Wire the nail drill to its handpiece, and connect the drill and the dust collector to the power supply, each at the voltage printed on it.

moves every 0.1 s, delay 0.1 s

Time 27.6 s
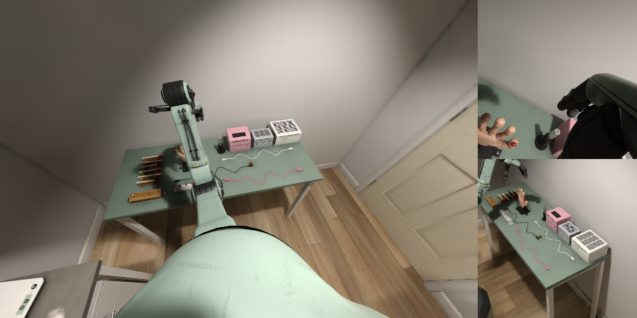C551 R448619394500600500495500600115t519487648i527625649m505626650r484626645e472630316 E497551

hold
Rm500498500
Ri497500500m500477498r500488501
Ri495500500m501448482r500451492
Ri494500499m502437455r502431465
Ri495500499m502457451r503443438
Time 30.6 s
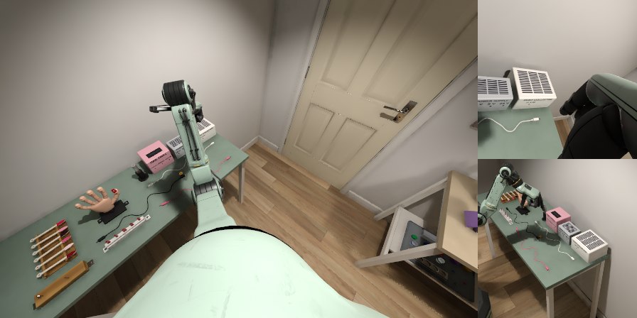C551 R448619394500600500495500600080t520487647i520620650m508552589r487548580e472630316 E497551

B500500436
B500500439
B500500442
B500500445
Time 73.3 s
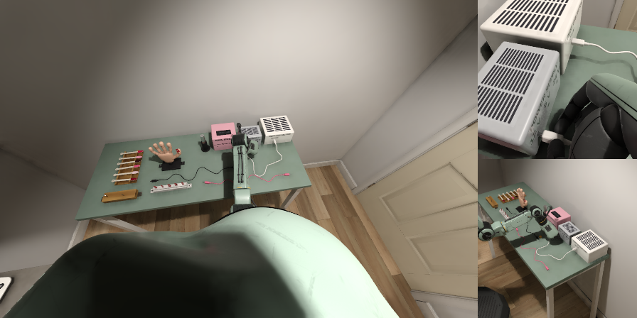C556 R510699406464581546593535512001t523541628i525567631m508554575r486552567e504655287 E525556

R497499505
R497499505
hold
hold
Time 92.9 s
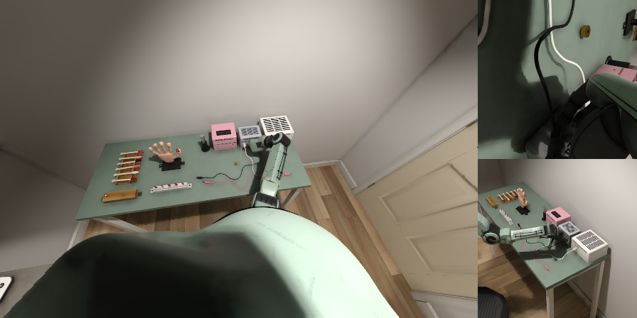C556 R531697414511561579407534486000t524542628i526568630m508554576r486552567e523649295 E525556

R500500509
R499500509
hold
hold
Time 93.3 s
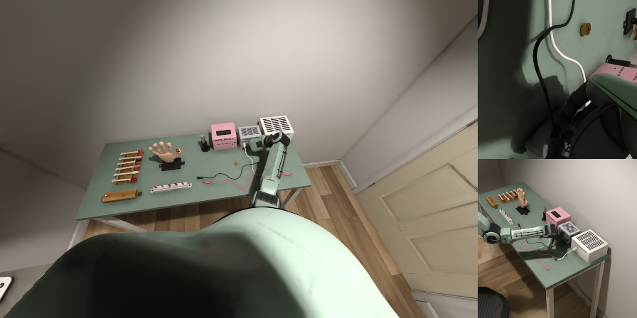C556 R531697415511561578407534486000t524542627i526568630m508554576r486552567e524648297 E525556

R500500506
R500500503
R500500500
R500500498
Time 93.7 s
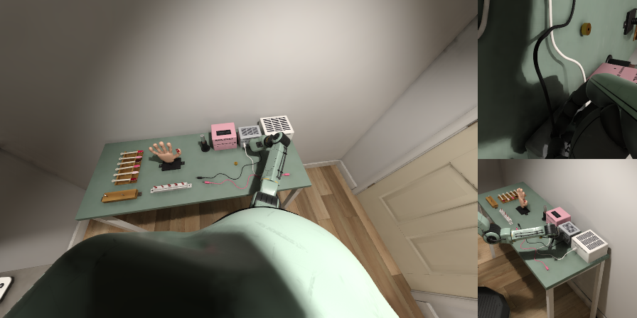C556 R531697414511561579407534486000t524542628i526568630m508554576r486552567e524648295 E525556

R500500498
Rt501516491i502484490m500501499
Rt501516492
Rt502518491i503483489
Rt501515492i502486491
R500499500t501505497i501495497
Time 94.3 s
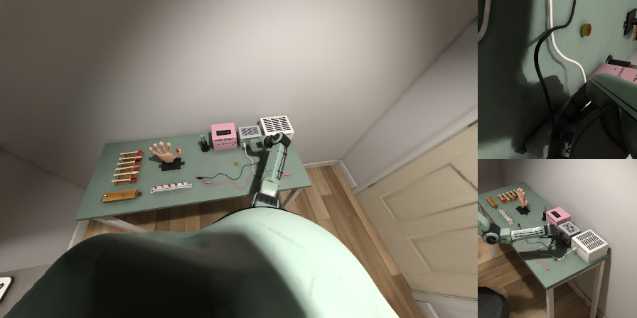C556 R532697413511561579407534486000t522542628i524568631m508555575r486552567e524649294 E525556

R499499501t501500500i501500500
Rt501499500i501501500
R500500501t500499500
Rt500499500i500501500
Rt500497500i500503500
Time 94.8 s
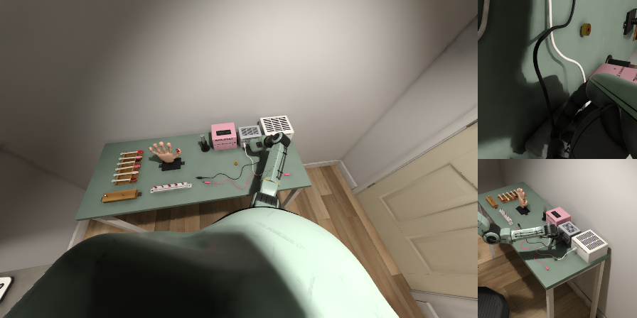C556 R531697413511561579407534486003t523540628i525570631m508555575r486552567e524648295 E525556

Rt500493500i499509499m500499504r500498504
R500499500t499493500i498507499m500498509r500497507
R499496499t499497501m500498509r500497508
R497492497t499501500m500499508r500499507
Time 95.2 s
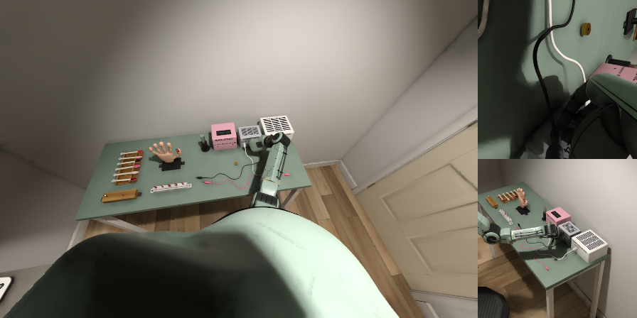C556 R531696413511561579407534486013t523534628i524577630m508553582r487549573e524648295 E525556

R496489493t500502500m500500506r500500505
R497486489t500501500r500500503
R497484487
R496484487r500500501
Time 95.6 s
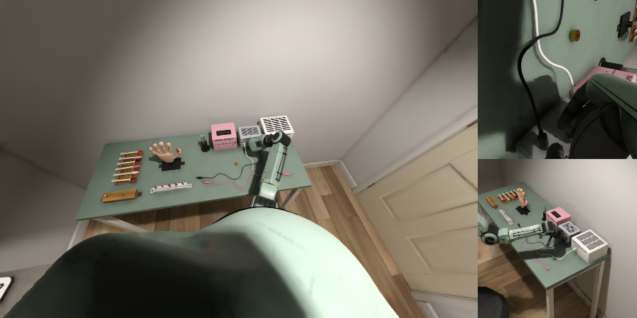C556 R530691410511561579407534486011t522535629i523578630m508552589r487548579e523650292 E525556

R497487488
R498490491
R499495495
hold
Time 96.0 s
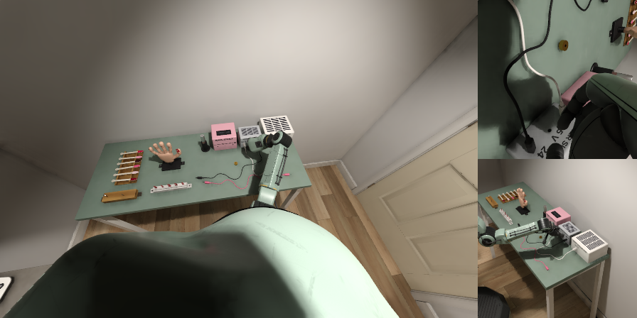C556 R529686405511561579407534486011t522535629i523578630m508552589r487548580e521653288 E525556

hold
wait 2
R497494498499502502500t500497500i500502500
R493489496498504503500
R490490494497506505500t500498500
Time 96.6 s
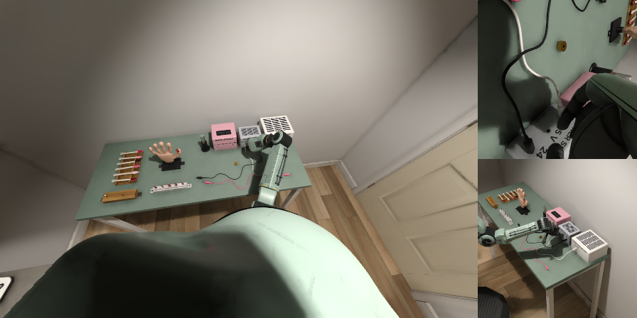C556 R528685404511562578406533487012t522535629i523578630m508552589r487548580e521653288 E525556

R487493492496508507500
R484495489494510509500
R481496487493512510500
R480498486494513510500
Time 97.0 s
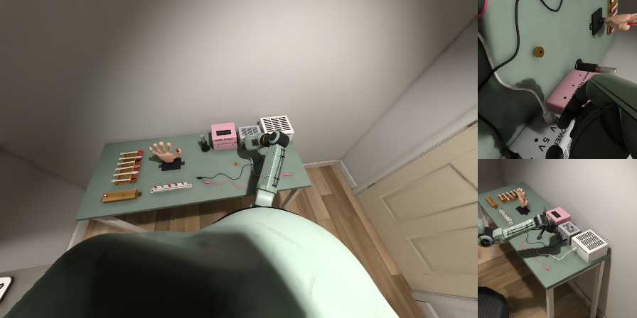C556 R523681401514568572403523497014t522533629i523580630m508553589r487548580e519655285 E525556

R480499486494513510500
R481499487493513510500
R481500487493513511500
R481501487494512511500
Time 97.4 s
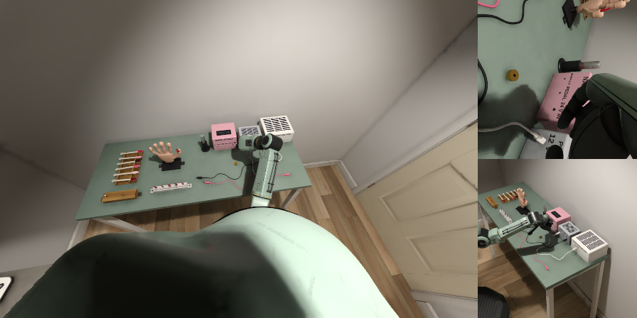C556 R514681394516577562402508516015t522533629i523580630m508553589r487548580e515658279 E525556

R482501487494512510500
R482502487493513510500
R482502487493513511500
R482502487493513511500
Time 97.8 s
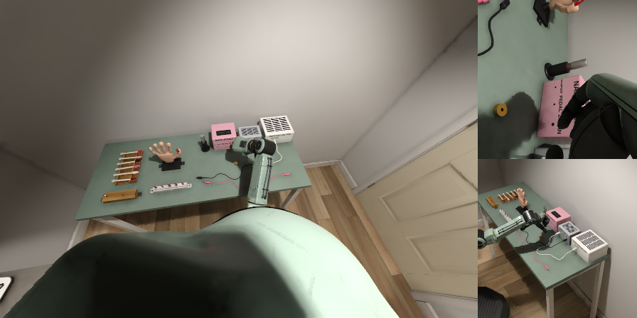C556 R505682388514585550407495535015t522533629i523580630m508553589r487548580e511660273 E525556

R483502488494513511500
R483503488494512510500
R483503488493512510500
R483503488493513511500
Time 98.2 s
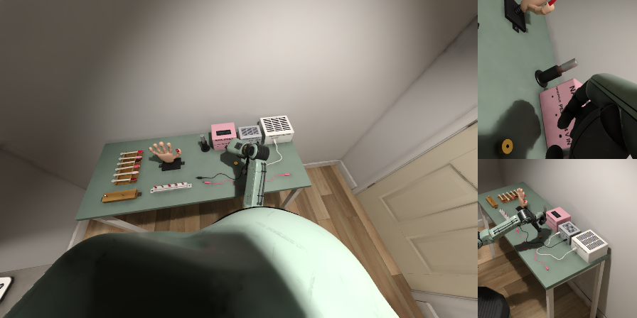C556 R497683382509592539417485554015t522533629i523580630m508553589r487548580e509662267 E525556

R483503488494513511500
R483504487494513510500
R483504488493512510500
R483504488493512511500
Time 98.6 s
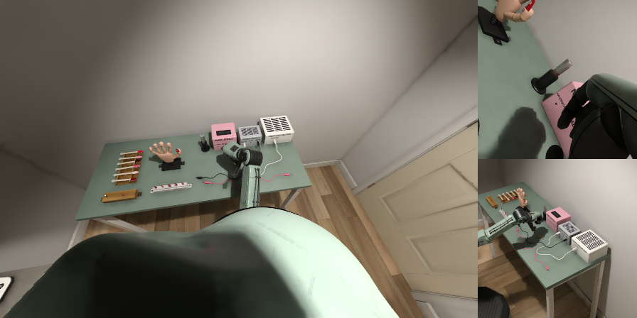C556 R489685376500596528433479571015t522533629i523580630m508553589r487548580e507663260 E525556

R482504488493513510500
R482505487494513510500
R482505487494513511500
R481505487493513511500
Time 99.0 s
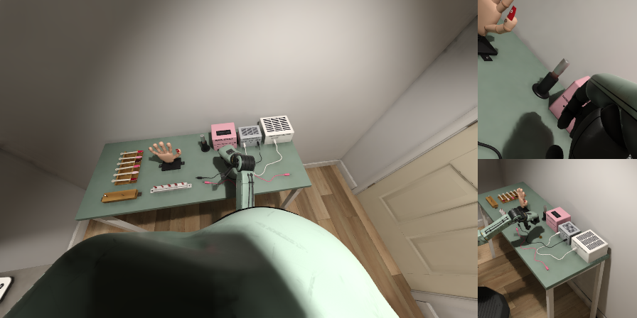C556 R481687370489598519452478585015t522533629i523580630m508553589r487548580e505664254 E525556

R481506487493513510500
R481507487494513510500
R480507486494512511500
R479507486493512511500
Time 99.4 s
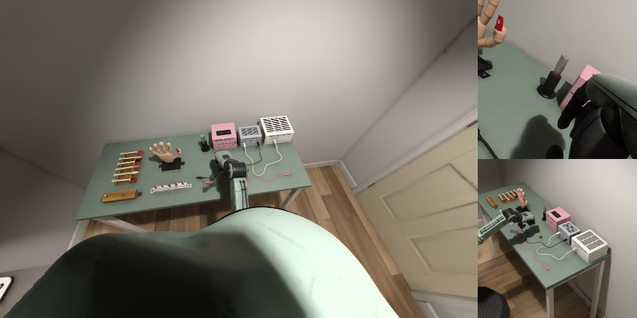C556 R472689364477596513474481595015t522533629i523580630m508553589r487548580e505665247 E525556

R479508486493513510500
R479509487494513510500
R480510488494512510500
R482510489494510509500
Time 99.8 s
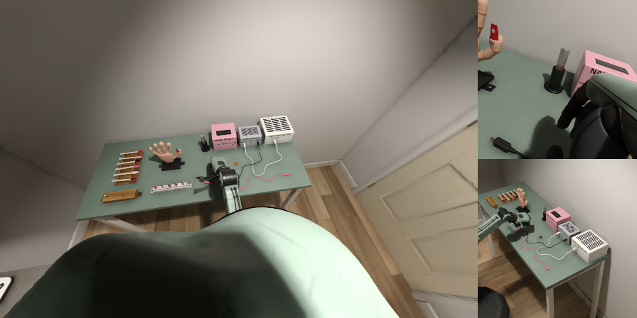C556 R462693358463593509496489599015t522533629i523580630m508553589r487548580e506665241 E525556

R484510490495509508500
R486510493496508507500
R488509495496507506500
R490510497497505504500
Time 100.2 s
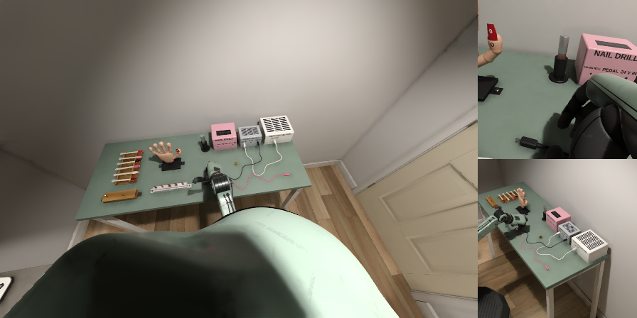C556 R454697354453588508512497599015t522533629i523580630m508553589r487548580e507665238 E525556

R492511499
R496507500
hold
hold
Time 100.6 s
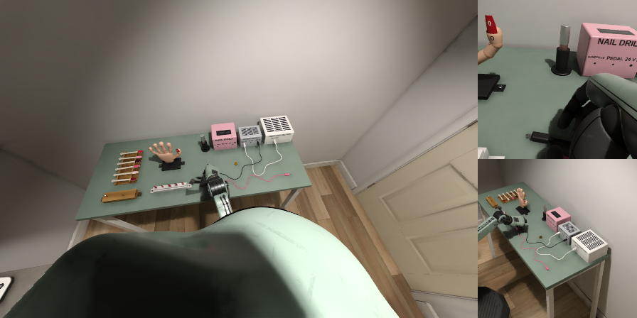C556 R450701353451587508516500599015t522533629i523580630m508553589r487548580e507665238 E525556

hold
hold
R495502503
R491504506
R489507508
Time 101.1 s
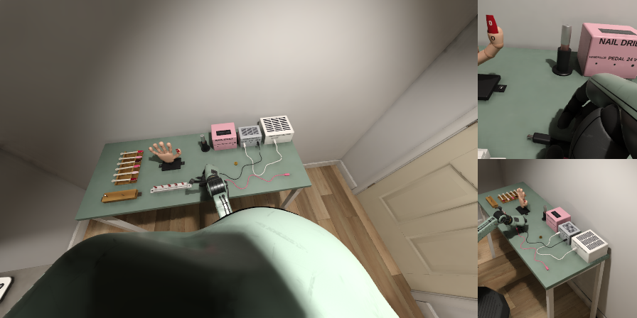C556 R449702354450586508516500599015t522533629i523580630m508553589r487548580e507665238 E525556

R490510507500499500500
R494511505
R498511502
R499510500
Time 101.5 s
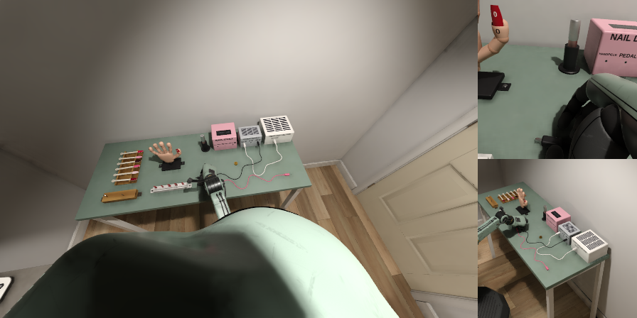C556 R446706357450586507515500599015t522533629i523580630m508553589r487548580e506665242 E525556

R500507500
R500504500
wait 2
Rt500503500i500497500
Rt499505500i500496500
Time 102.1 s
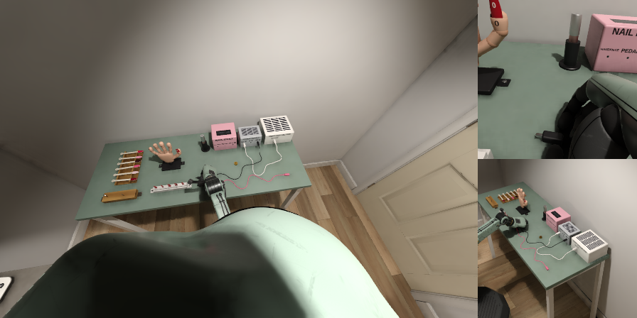C556 R445708357450586508515500599014t523533628i523580630m508553589r487548580e505665242 E525556

Ri500496500
Ri500496500
Ri500496501
Rt500501500i501496500
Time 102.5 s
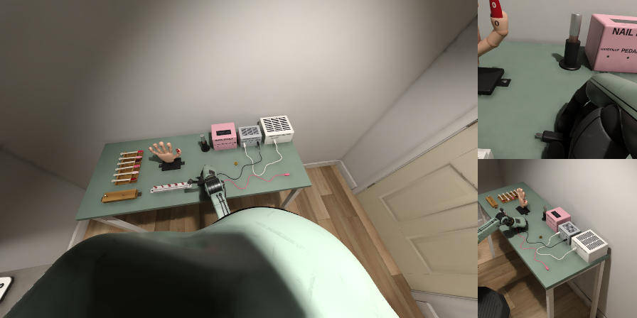C556 R445708357450586508515500599008t523537628i524575630m508553589r487548580e505665242 E525556

Rt500502500i501495500
Rt500503501i501495500
Ri500495500
Rt499500500i500498500
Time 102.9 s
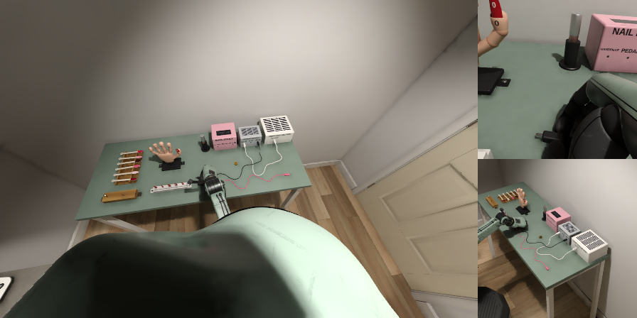C556 R445708357450586508515500599003t523539628i525569631m508553589r487548580e505665242 E525556

Rt500506497i501493496m500500499r500500499
Rt501514493i503487492m500500496r500500496
Rt502520490i504482488
Rm500500496r500500496
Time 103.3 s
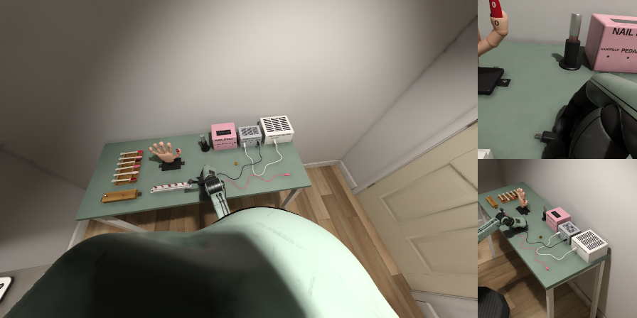C556 R445708357450586508515500599000t523541628i525567630m508553587r487548578e505665242 E525556

Rt502521489i503480487m500500496r500500497
Rm500500496r500500497
Rm500500496r500501497
Rm500500496r500501497
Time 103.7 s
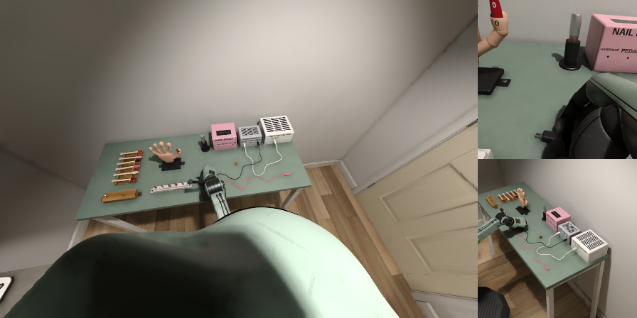C556 R445708357450586508515500599000t523541628i525567631m508553582r487549573e505665242 E525556

hold
R500499500m500501497r500501497
R500496500
R500492500t502519490i504481488m500501498r500501498
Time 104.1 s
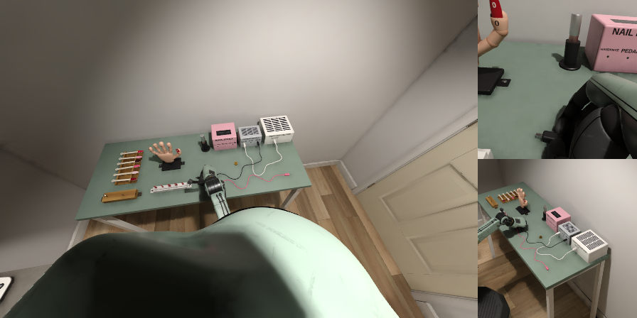C556 R445708357450586508515500599000t523541628i525567631m508553578r487550570e505665242 E525556

R500489500t502515493i503484491m500501498r500501498
R501485500500501500500t501510495i502488493m500501498r500501498
R501479501500502500500t501509496i502490494r500501499
R504476503500505500500
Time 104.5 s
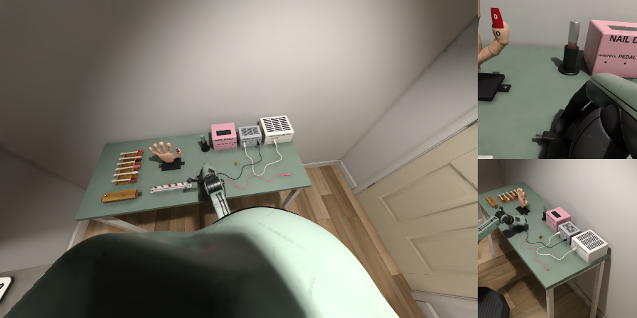C556 R446703357450586508516500599001t522541628i524567631m508555575r486551567e505665242 E525556

R509475507500510500500m500499501
R514478512499514500500t502511495i503488493
R520484517499516500500t502514493i503486491r500500501
R525489519500517500500t502516492i502484490
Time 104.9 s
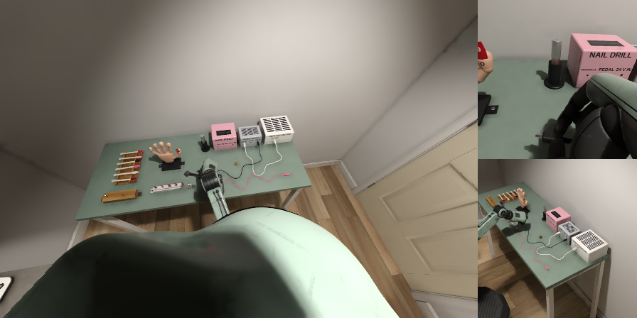C556 R449693360452586515530500595000t523541628i526567631m508554575r486552567e505665244 E525556

R526493519500518499500t502518491i502482489
R526496518500518499500t503520490i503481487
R526497517500518500500t503521489i504480486
R526498515500519499500
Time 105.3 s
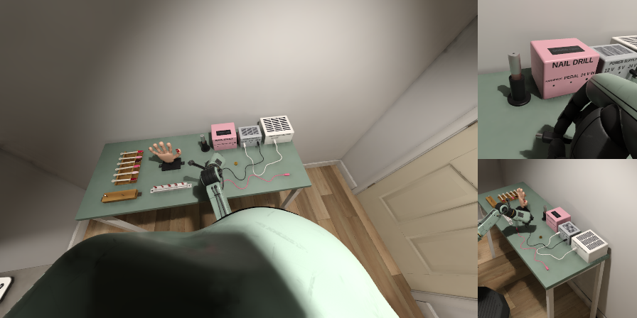C556 R461689369457586527554501584000t522541628i525567631m508554575r486552567e503664248 E525556

R526499514500519499500
R526499514500518499500
R526499514500518499500t504519490i505481487
R526500513500518499500t504520489
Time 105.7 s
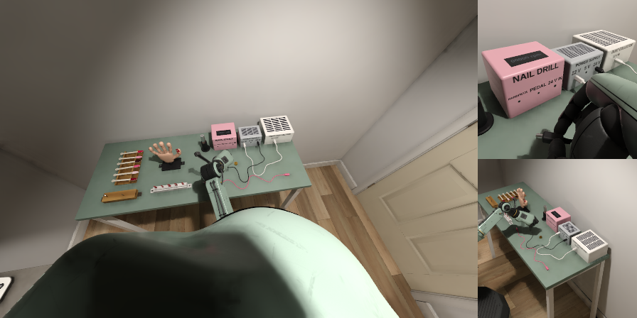C556 R473689375467586538575501566000t522541628i524567631m508554575r486552567e501664253 E525556

R527502512500518499500i505480486
R527505512500518500500
R527508510500518500500
R524510510500517499500
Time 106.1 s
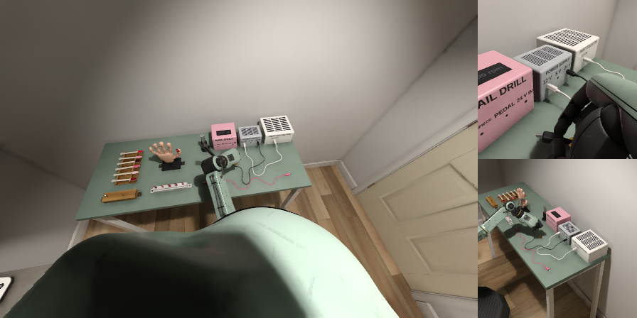C556 R486690381478586545590501543000t522541628i524567631m508554575r486552567e499663260 E525556

R519512512500515499500
R513512516500512499500
R506512519500510500500
R501510519500507500500
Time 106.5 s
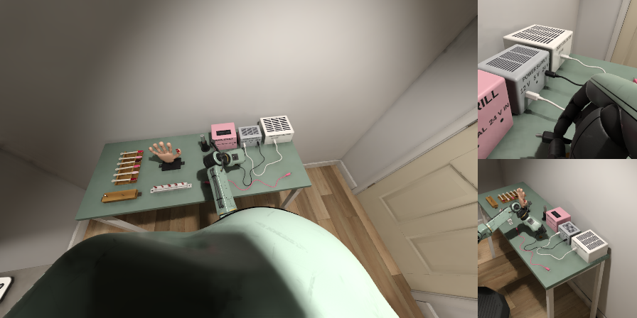C556 R495695387489586549598500521000t522541628i524567631m508554575r486552567e497661268 E525556

R499508517
R498505512500501500500
hold
R500500500t504519490i504481487
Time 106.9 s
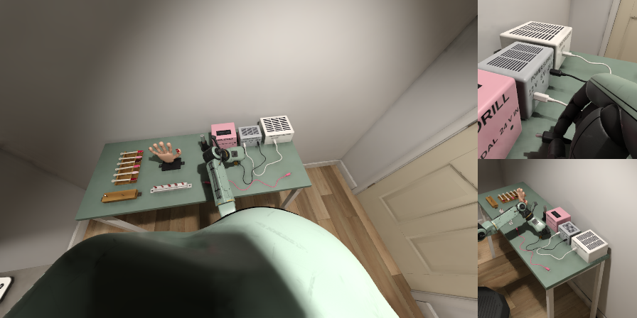C556 R495698395492586550599500514000t522541628i524567631m508554575r486552567e495659276 E525556

Rt503515493i503485490m500501499r500501499
Rt503511495i503489493r500501498
Rt502509496i501490494r500500499
hold
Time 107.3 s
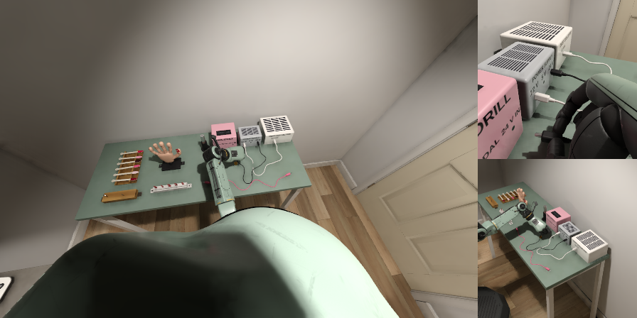C556 R495698395492586550599500514000t524541628i527567631m508555575r486553566e495659276 E525556

R499500502500501500500m500500501
R498500507500503500500
R497500511500503500500
R497501512500503499500
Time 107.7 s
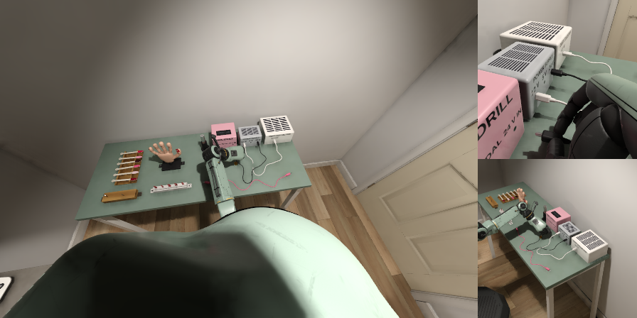C556 R495698396493586550599501512001t524541629i525567631m508555575r486552566e494658278 E525556

R498501510500503499500
R499499508500502500500
R499499505
hold
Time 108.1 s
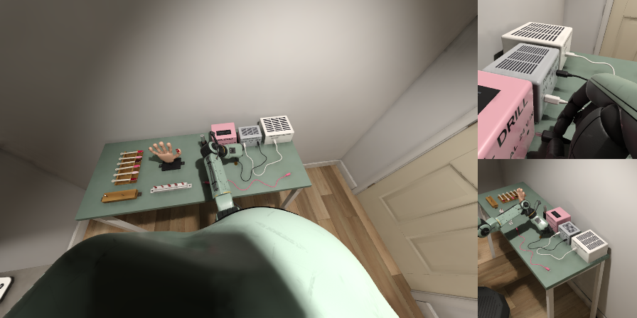C556 R494699401496586550600500508001t524541629i525567631m508555575r486552566e492655284 E525556

hold
hold
R499500502
R498500504
R498500504
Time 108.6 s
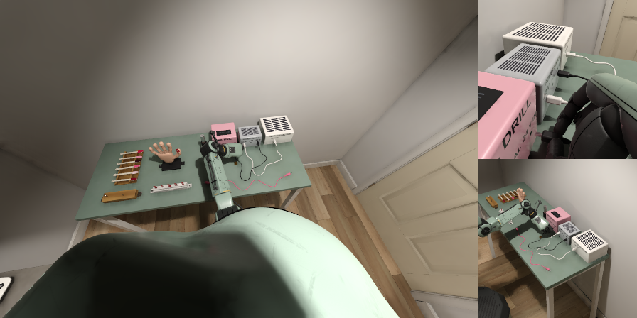C556 R494699402496586550600500508001t524541629i525567631m508555575r486552566e492655285 E525556

R499500503
R500499503500498500500
R501499504500496500500
R500500504500496500500
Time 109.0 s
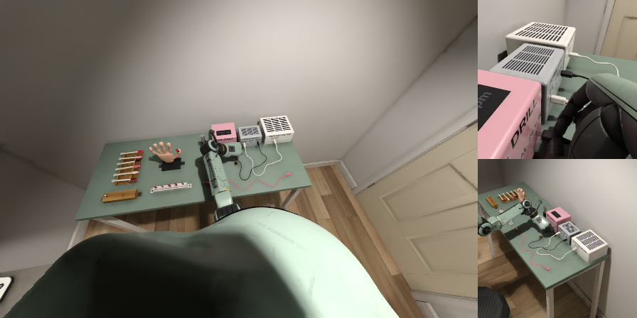C556 R493699403496587550600500509001t524541629i525567631m508555575r486552566e492654286 E525556

R499500504t502512495i502488493m500499500r500500501
R498500504500499500500t502514493i502486491
Rt502516492i502484490
Rt503517491i501482488
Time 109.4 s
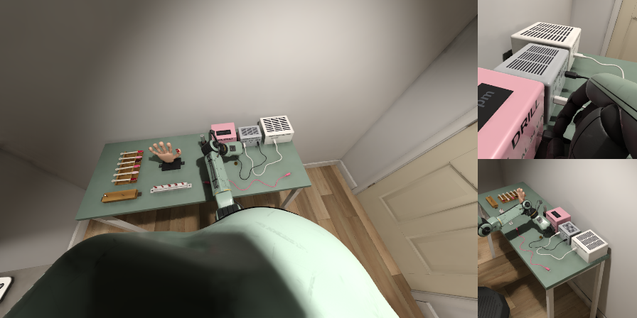C556 R493699404494587549599500513000t523542628i528567631m508554575r486552567e492654286 E525556

Rt503519490i499480486
hold
Rt505520489
hold
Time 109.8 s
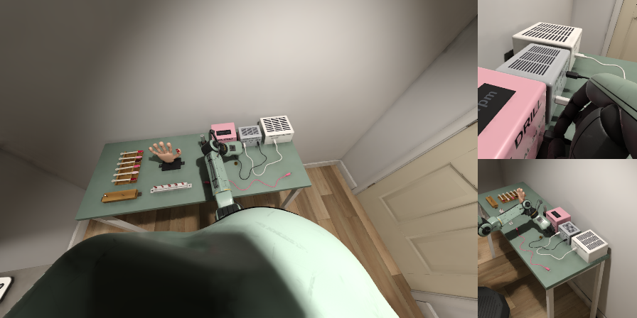C556 R493699404494587550599500513000t522541628i525567631m508554575r486552567e492654286 E525556

hold
hold
hold
hold
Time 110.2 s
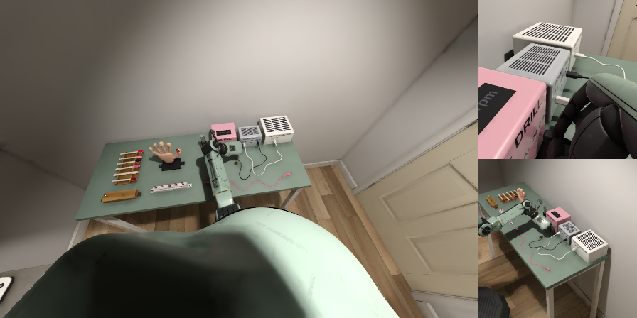C556 R493699404494587550599500513000t523542628i525567631m508554575r486552567e492654286 E525556

hold
R499499502
R497499503
hold
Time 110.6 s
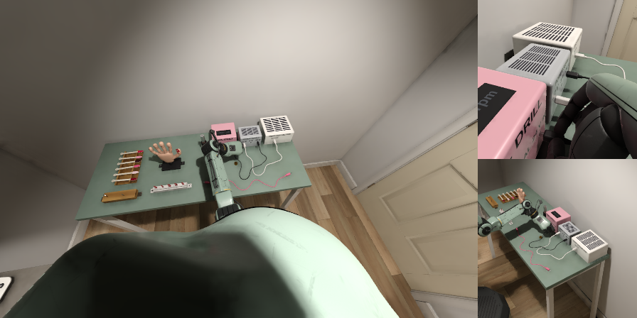C556 R493699404494587550599500513000t523542628i525567631m508554575r486552567e492654286 E525556

hold
hold
R498499505
R498499506
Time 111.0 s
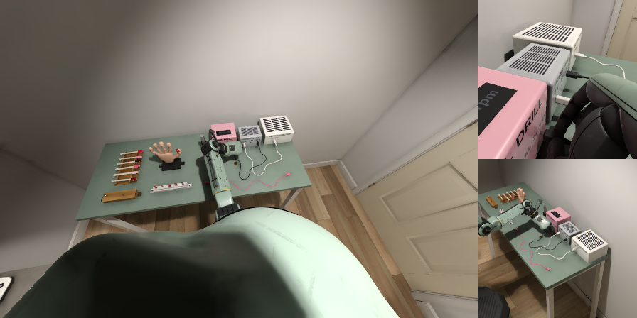C556 R493699404494587549599500513000t523541628i525567631m508554575r486552567e492654286 E525556

R497499507
R497499508
R497499509
R497500509
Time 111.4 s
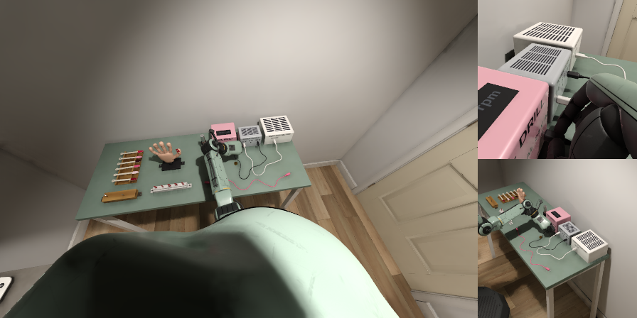C556 R492699406494587550599500513000t523541628i525567631m508554575r486552567e491654288 E525556

hold
hold
hold
R498500504
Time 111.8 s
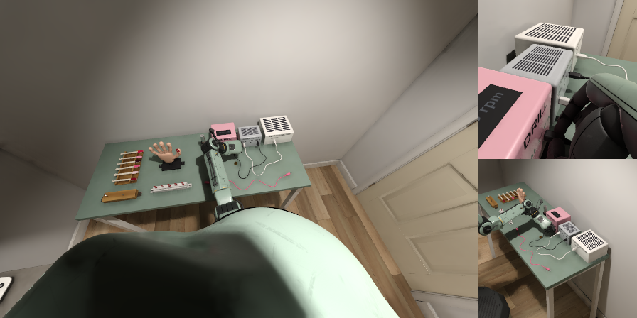C556 R492699406494587550599500513000t523541628i525568631m508554575r486552567e491653289 E525556

R499500502
R499500500
R500500498
R500500498
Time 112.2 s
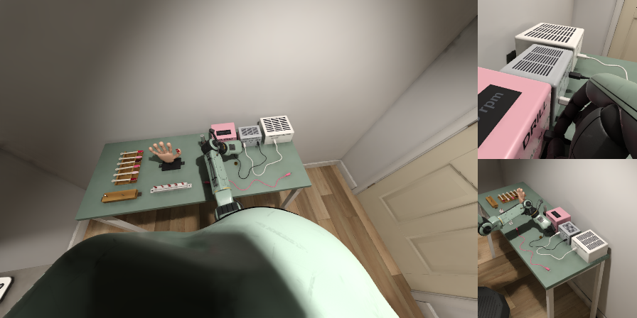C556 R492699406493586550599500513000t523541628i525567631m508554575r486552567e491654287 E525556

Rt503519490i504481487
Rt503515493i503485491m500501499r500500499
Rt503513494i503486492
Rt502511495i502489493
